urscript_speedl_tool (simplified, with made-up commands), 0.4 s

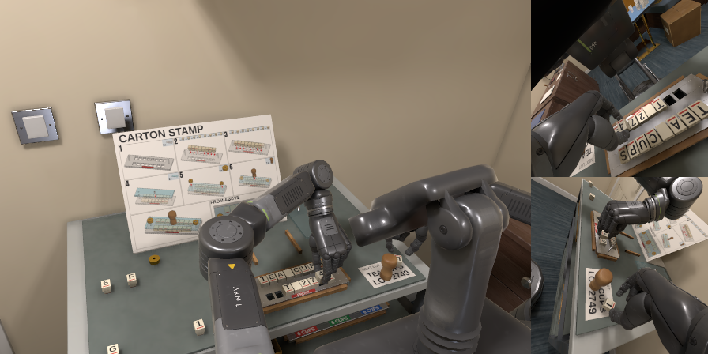R 353 665 776, -4 100 1, -98 -4 18, 14, tips 15 26 124, 15 68 125, 7 43 74, -10 40 66, -21 39 59. L 152 675 694, 2 100 -4, -36 5 93, 9, tips 16 -29 124, 15 -62 126, 7 -45 62, -10 -43 56, -22 -42 51. Base. Camera 723, 2 52 85, 100 -4 0

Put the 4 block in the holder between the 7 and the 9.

right: speedl(in_tool([0.004, 0.000, 0.026, 0.00, 0.00, 0.00]), a=5)
right: rq_move(215)
right: set_thumb([0.000, 0.000, 0.000])
right: set_index([0.000, 0.000, 0.000])
right: set_middle([0.000, 0.000, 0.000])
right: set_ring([0.000, 0.000, 0.000])
right: set_little([0.000, 0.000, 0.000])
left: speedl(in_tool([0.001, 0.002, 0.003, 0.00, 0.00, 0.00]), a=5)
left: rq_move(255)
left: set_thumb([0.000, 0.000, 0.000])
left: set_index([0.000, 0.000, 0.000])
left: set_middle([0.000, 0.000, 0.000])
left: set_ring([0.000, 0.000, 0.000])
left: set_little([0.000, 0.000, 0.000])
set_base([0.000, 0.000, 0.000])
